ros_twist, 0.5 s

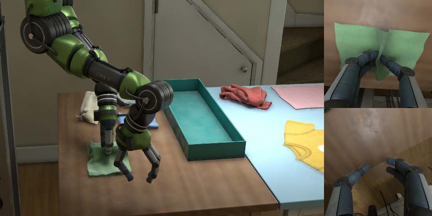R 305 -398 97, 17 0 -99, 93 -34 16, 37, tips 0 -27 145, 12 26 146, -12 26 146. L 244 -122 33, 0 0 -100, 0 -100 0, 0, tips 0 12 145, 12 -6 147, -12 -5 147. Base. Camera 127 -1543 788, 18 90 -39, 98 -18 4

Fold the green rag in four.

right_twist: {linear: {x: 0.000, y: 0.000, z: 0.000}, angular: {x: 0.00, y: 0.00, z: 0.00}}
right_gripper: {position: 0.037}
right_thumb: {thumb_x: 0.000, thumb_y: 0.000, thumb_z: 0.000}
right_index: {index_x: 0.000, index_y: 0.000, index_z: 0.000}
right_middle: {middle_x: 0.000, middle_y: 0.000, middle_z: 0.000}
left_twist: {linear: {x: 0.009, y: 0.010, z: 0.098}, angular: {x: 0.04, y: -0.03, z: 0.00}}
left_gripper: {position: 0.000}
left_thumb: {thumb_x: 0.000, thumb_y: 0.000, thumb_z: 0.000}
left_index: {index_x: 0.000, index_y: 0.000, index_z: 0.000}
left_middle: {middle_x: 0.000, middle_y: 0.000, middle_z: 0.000}
cmd_vel: {linear: {x: 0.000, y: 0.000}, angular: {z: 0.000}}
